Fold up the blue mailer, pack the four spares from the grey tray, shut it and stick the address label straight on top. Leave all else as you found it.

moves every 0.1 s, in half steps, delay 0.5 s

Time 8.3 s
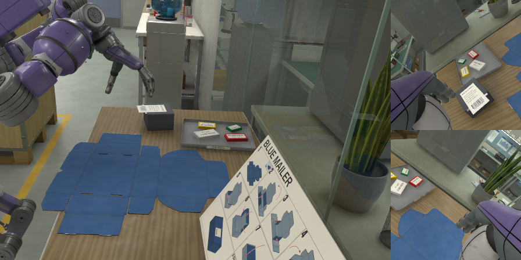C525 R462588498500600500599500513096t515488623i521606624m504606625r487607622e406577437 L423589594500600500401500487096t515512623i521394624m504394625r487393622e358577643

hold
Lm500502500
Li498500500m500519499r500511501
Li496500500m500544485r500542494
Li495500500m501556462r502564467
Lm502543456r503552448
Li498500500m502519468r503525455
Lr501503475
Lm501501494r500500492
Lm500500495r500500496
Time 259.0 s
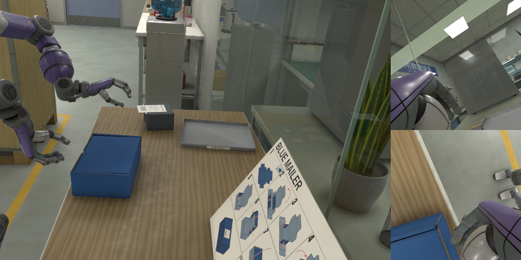C525 R419627473573542554466591475032t515523625i521570625m504571625r488571621e370570388 L444626580581557512446581479029t515475625i521431625m504431626r488430622e352575615

L507516502
hold
hold
hold
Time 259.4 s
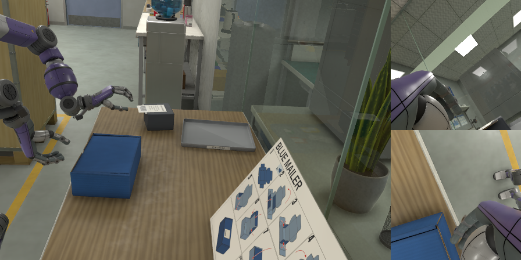C525 R419627473573542554466591475032t515523625i521570625m504571625r488571621e370570388 L446636590587543524459590489029t515475625i521431625m504431626r488430622e357584610

R501500489505510505500t500503499i500499500m500499500r500499500 L507500502
R504498476511524509500t500507498i500497499m500498499 L515500502
R505494459519544515500t500502500i500499500m500499500 L526498503
R506492446524558520500t500499500 L533498505501502502500t500496500i500502500m500504500r500503500
R503492439529568523500t500497501 L531498508t500494500i500505500m500506500r500505500
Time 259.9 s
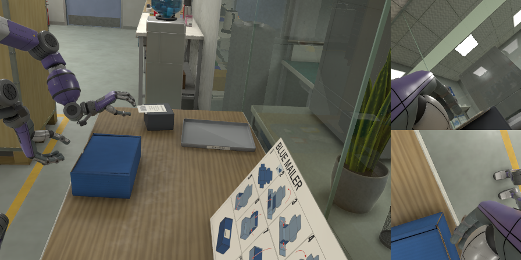C525 R419626473573542554466591475032t515523625i521570625m504571625r488571621e370570388 L448640591587542524460591489029t515475625i521431625m504431626r488430622e359587608

R502494439529570523500 L524500506t500494500m500506500r500505500
R498492440530570525500 L515500502t500495500i500505500m500506500r500505500
R496492441532572524500 Lt500495500i500505500m500506500r500505500
R494492441531572522500 Lt500495500i500505500m500506499r500505500
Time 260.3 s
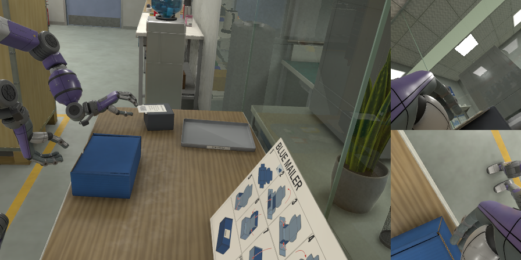C525 R420626468578543545458590487026t515528623i521568625m504569625r488570621e367570386 L450640592587542524460591489029t515475625i521431625m504431626r488430622e360587607

R492492444531570522500 L498498501t500495500i500505500m500506499r500505500
R489492447531570522500 Lt500495500i500505500m500506500r500505500
R488492449531570522500 Lt500495500i500505500m500505500r500505500
R489490453531570520500 Lt500495500i500505500m500505500r500505500
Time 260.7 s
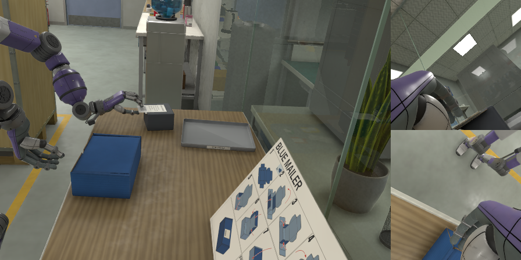C525 R420625455585551514447580529030t515525624i521569625m504570625r488570621e359568381 L456640593587543524459590489017t515469625i521436625m504438626r488436622e362587606

R489490453533570520500 Lt500499500i500506500m500501500r500505500
R488492458533570520500 Lt500495498i500502499m500502499r500506500
R488492458535570519500 Lt501486495i500505497m500505497r500505500
R487492462534570517500 L502500499t502478491i499508495m501507496
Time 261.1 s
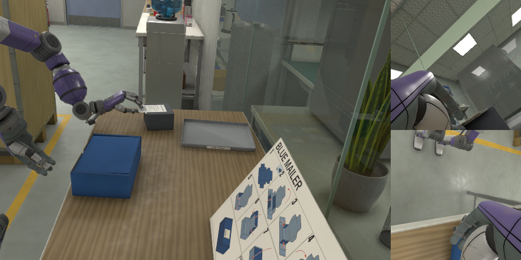C525 R418624442575565485461561569030t515525624i521569625m504570625r488570621e350566376 L456640593587543524459590489005t515464625i521442625m504445625r488442622e362587606

R487492462536570517500 L500498500t503477490i499510495r501504498
R488492464536568519500 L502496501t503478491i499509496m501508496r501506497
R490492465536568517500 L502490501t502480492
R493492467536568517500 L504480501r501505498
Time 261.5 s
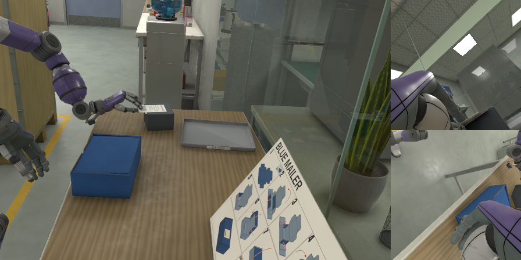C525 R415622432552580470495538592030t515525624i521569625m504570625r488570621e342563373 L456640593587543524459590489001t515462625i521447626m504447626r488448622e362587606

R495492466537568514500 L509470502e501478510
R495492468533560514500 L511464503i499510496e501476510
R496494472528552511500 L514458504e499476511
R498496480521538509500 L518454505e497476511
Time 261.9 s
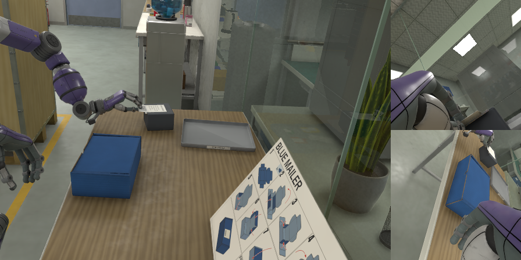C525 R411621424525593472538517591030t515525624i521569625m504570625r488570621e334559372 L456639593587543524459590490000t515459624i521448624m505447625r487449622e362587606

R499498488514524504500 L525450507
R498498494507510502500 L527446507
L527440507
R500500500500500500500 L527434509
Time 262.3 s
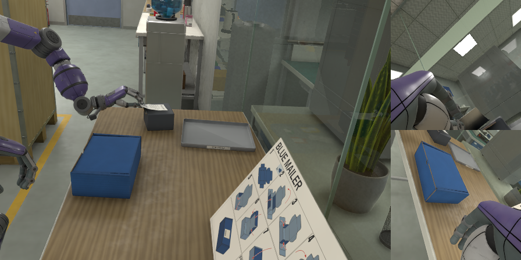C525 R409620418505599490575503566030t515525624i521569625m504570625r488570621e326555371 L457634593587543524459590489000t515457624i520447624m504448625r488453621e361583608

L529432506
L522446504
L513464503
L505482503
